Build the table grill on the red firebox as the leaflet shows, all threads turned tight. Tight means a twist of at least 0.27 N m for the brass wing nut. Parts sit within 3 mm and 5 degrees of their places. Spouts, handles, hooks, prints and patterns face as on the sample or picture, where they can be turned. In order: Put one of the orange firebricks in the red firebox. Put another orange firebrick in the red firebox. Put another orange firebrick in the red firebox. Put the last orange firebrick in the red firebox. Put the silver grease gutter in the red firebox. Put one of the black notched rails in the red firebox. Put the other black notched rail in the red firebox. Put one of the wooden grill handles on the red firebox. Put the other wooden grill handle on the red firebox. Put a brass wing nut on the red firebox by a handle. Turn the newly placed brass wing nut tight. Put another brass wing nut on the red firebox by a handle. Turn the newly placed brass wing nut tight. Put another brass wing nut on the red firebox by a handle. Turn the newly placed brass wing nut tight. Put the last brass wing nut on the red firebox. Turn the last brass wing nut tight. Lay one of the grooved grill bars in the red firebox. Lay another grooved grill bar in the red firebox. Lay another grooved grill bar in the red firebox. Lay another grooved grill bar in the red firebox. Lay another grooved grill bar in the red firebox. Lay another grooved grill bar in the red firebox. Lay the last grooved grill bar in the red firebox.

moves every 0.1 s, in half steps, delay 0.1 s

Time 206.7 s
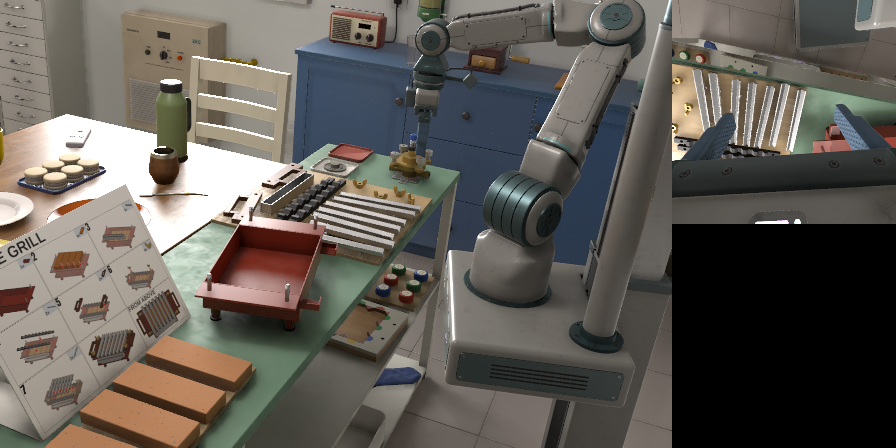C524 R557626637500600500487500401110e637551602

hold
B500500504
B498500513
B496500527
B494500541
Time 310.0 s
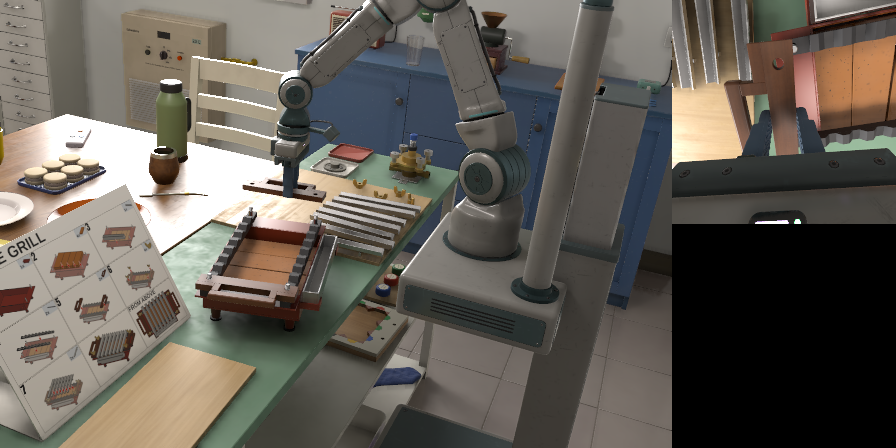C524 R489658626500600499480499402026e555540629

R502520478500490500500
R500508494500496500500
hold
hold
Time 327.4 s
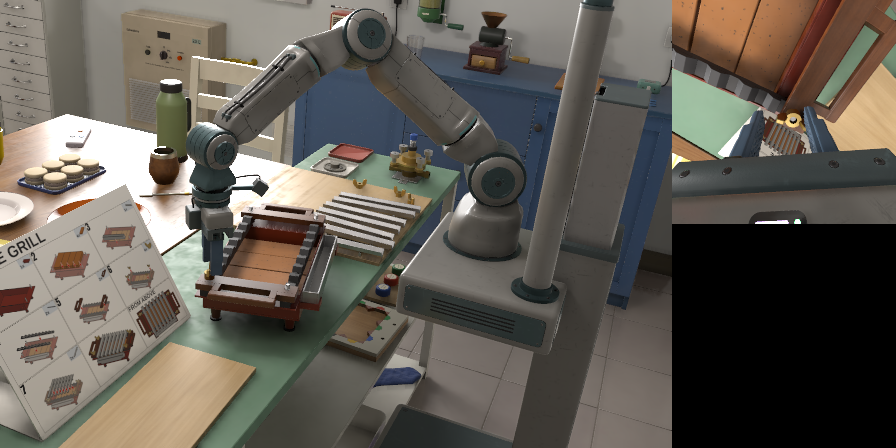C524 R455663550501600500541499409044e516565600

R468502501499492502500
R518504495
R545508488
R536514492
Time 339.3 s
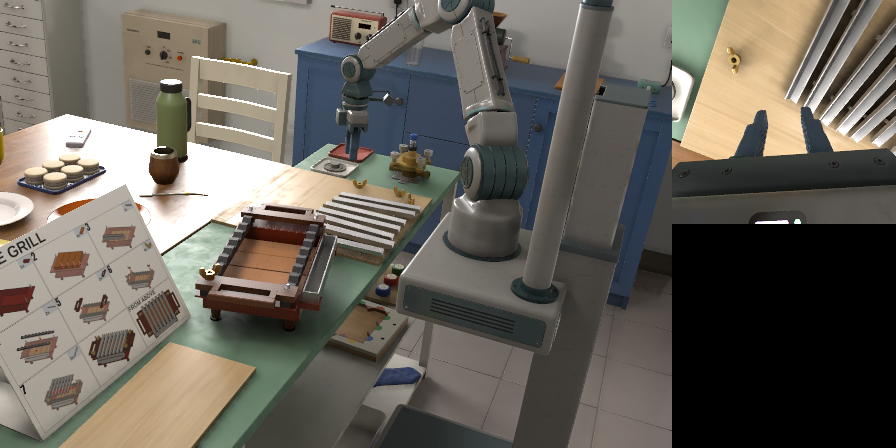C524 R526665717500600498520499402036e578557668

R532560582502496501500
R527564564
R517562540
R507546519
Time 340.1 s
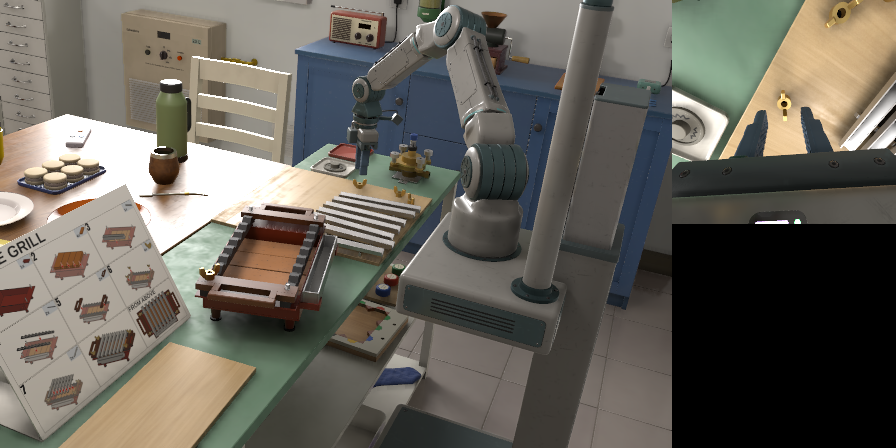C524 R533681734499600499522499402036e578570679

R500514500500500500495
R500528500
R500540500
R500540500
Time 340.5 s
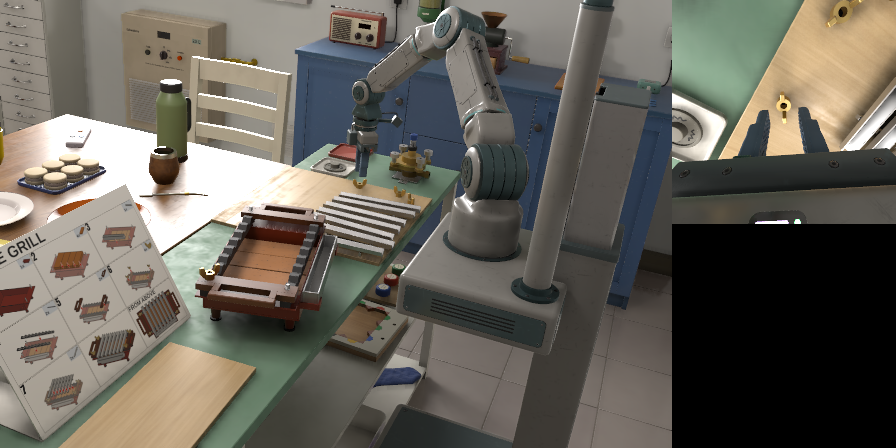C524 R533686734499600499522499402031e577572680

R501538498
R500530500
R500518500
hold
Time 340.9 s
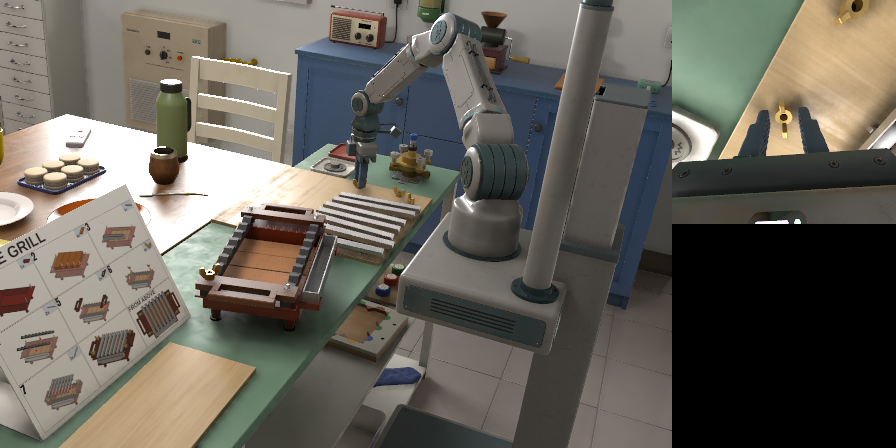C524 R533692734499600499522499402031e576576682

hold
hold
R500500500500500500469
hold
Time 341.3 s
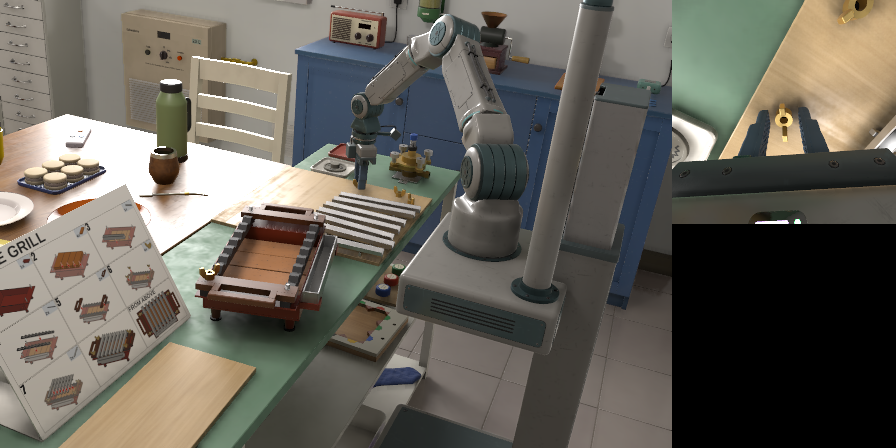C524 R533692734499600499522499402018e576576682

hold
hold
R499486498500498500500
R499462498500496500500
R495438480500490500500
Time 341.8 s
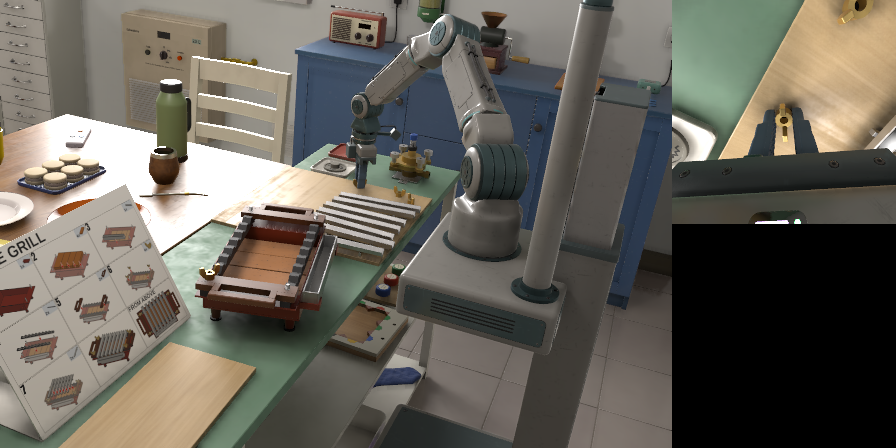C524 R533690733499600499523499403018e577574681

R491426454500478500500
R484428427500468500500
R482436410498462499500e515436448
R479450400498460499500e513442449
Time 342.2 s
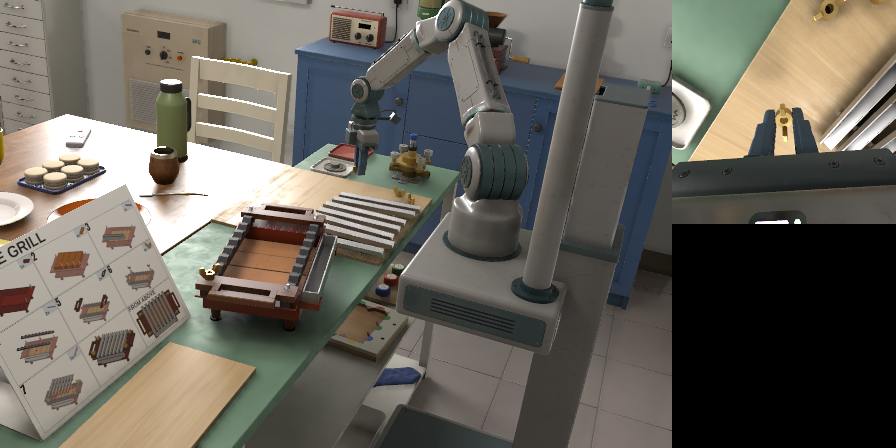C524 R530675721499600499542500409018e579561672

R478460398498458499500e510446451
R478466396500458500500e506452450
R480470396500460500500
R480472396500460500500
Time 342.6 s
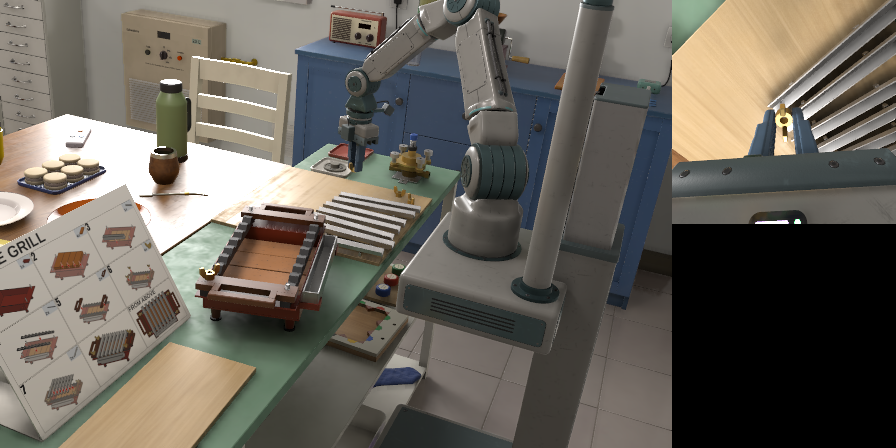C524 R526668702500600499564500423018e580551661

R478474398498458499500
R478478398498458499500
R478482396498458499500
R478482396500460500500
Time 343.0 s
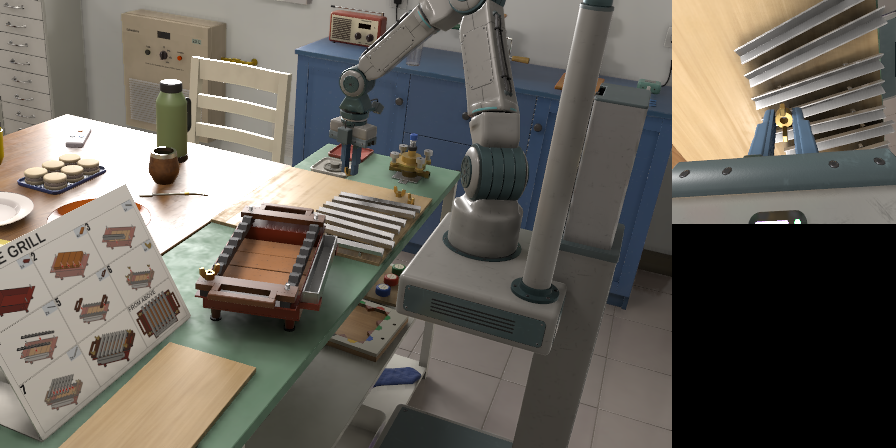C524 R522663682500600499583500444018e580544651

R478482396500460500500
R478484396498460499500
R478486396498458499500
R478488398500458500500e494486469
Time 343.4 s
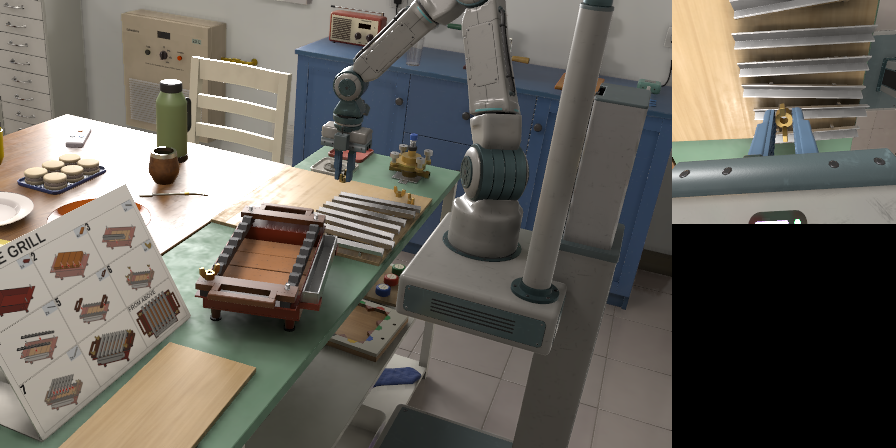C524 R517659658500600499596499474018e578539642

R478488398500458500500
R479488398498460499500
R480490396498460499500
R478490396498458499500
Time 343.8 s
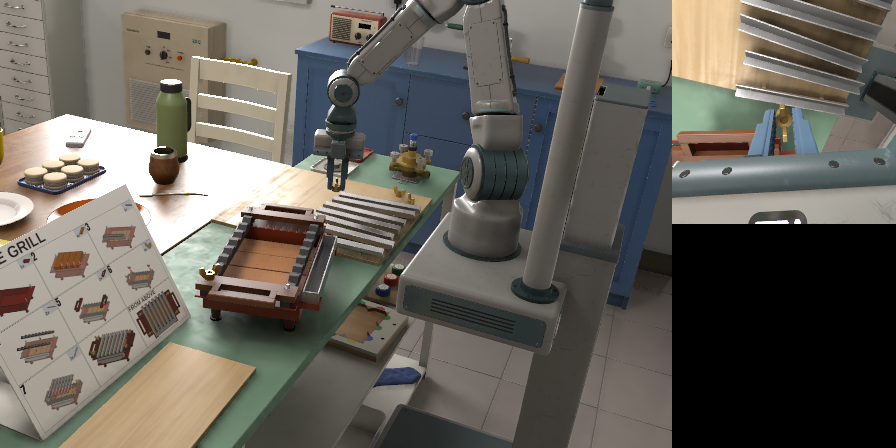C524 R513657640501600499600499499018e576537636

R478492396499458502500
R478492398499460502500
R478492396500460500500
R478494396498458499500
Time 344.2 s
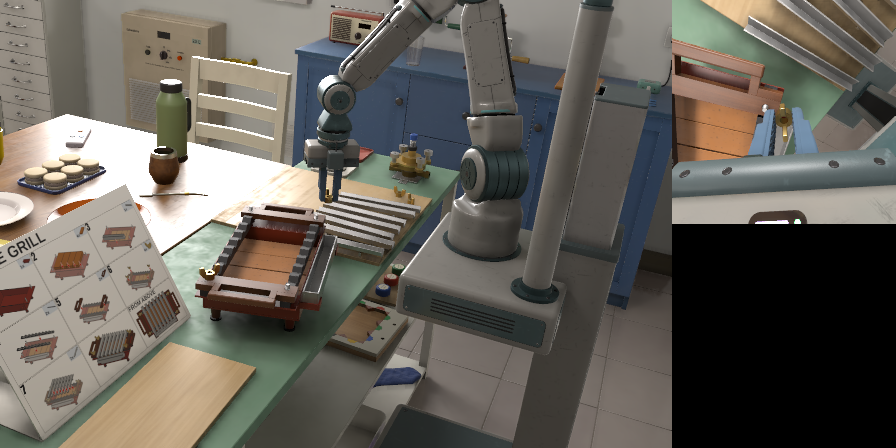C524 R509656619500600500596500527018e571536632

R478496396498458499500
R478496396498460499500
R478496396500460500500
R478498398500460500500
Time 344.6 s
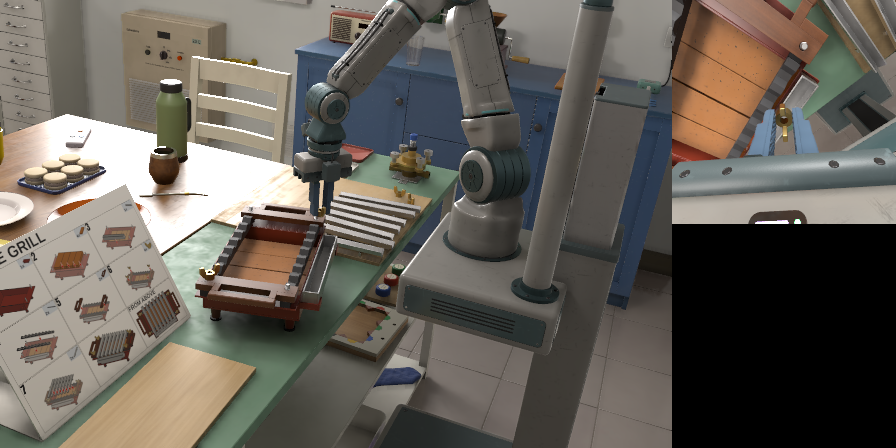C524 R504655597501600499584500554018e561539630

R478498398500458500500
R478500396498458499500
R478500396498458501500
R478502396498460501500
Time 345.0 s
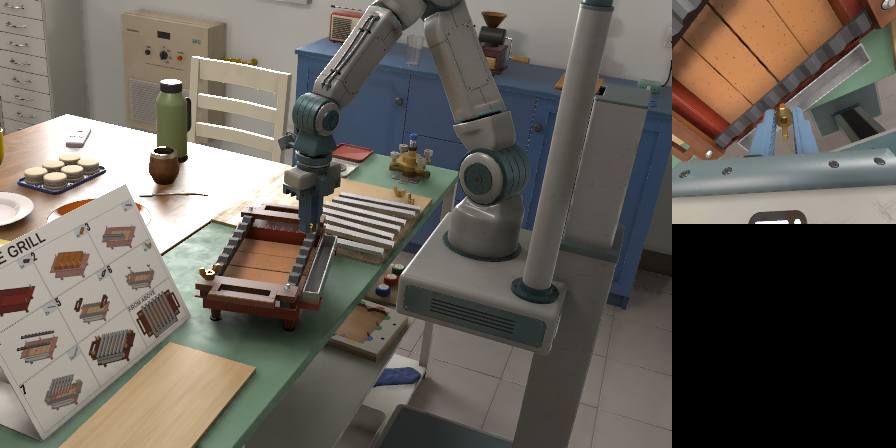C524 R500655577502600500565499576018e547544626

R478504396499460502500
R478508398500460500500
R477510400500460500500
R481516413498464499500
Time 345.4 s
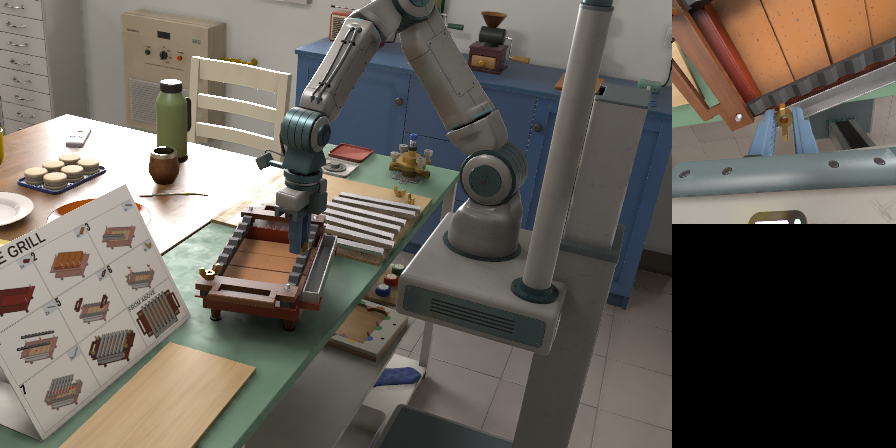C524 R496656556501600500541500591018e533551618

R488526434500472500500
R492524462499484502500
R497512482
R499502498
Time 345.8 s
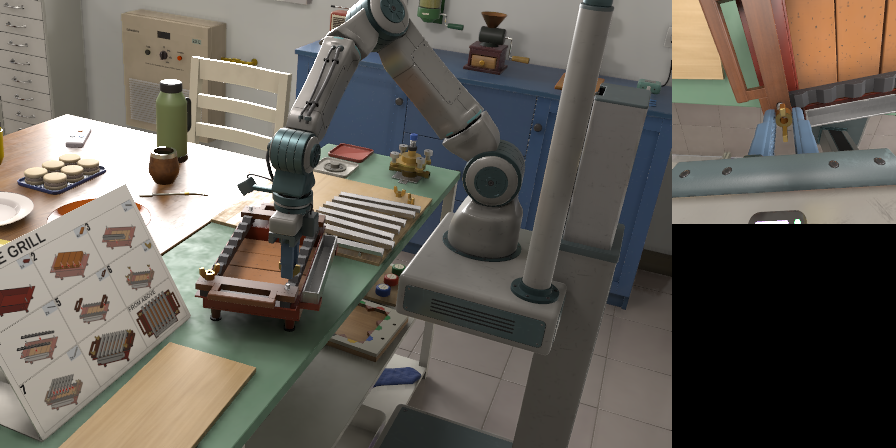C524 R493660544501600500525500597018e525556613

hold
hold
hold
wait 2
R499498502
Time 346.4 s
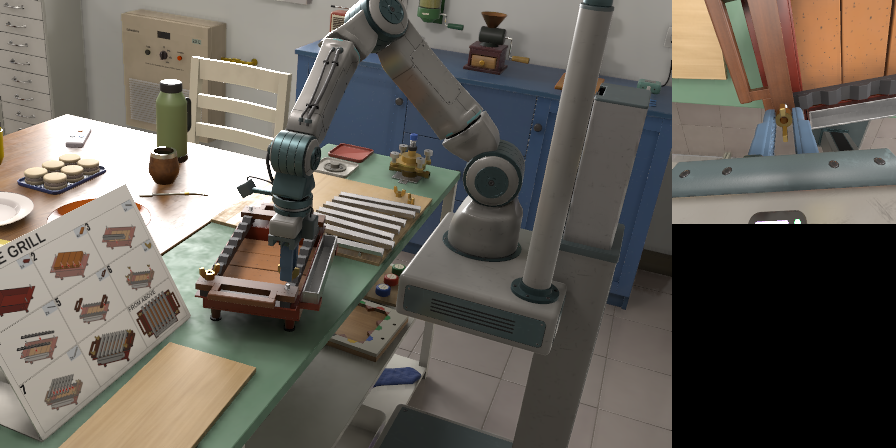C524 R493660544501600500525500597018e526556613

hold
hold
hold
R500504500500496500500e490508505
R500510500e488512505
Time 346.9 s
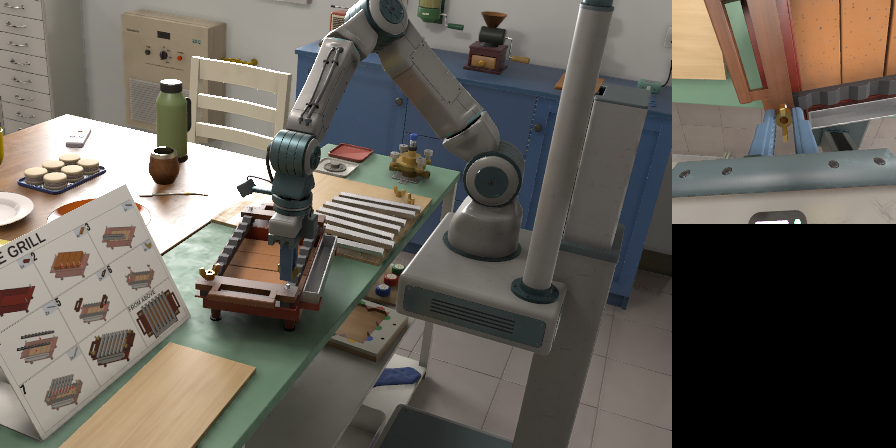C524 R493661544501600500523500597018e525557613

R500518500501496498500e487512501
R500520500
R500516500
R500512500500508500500
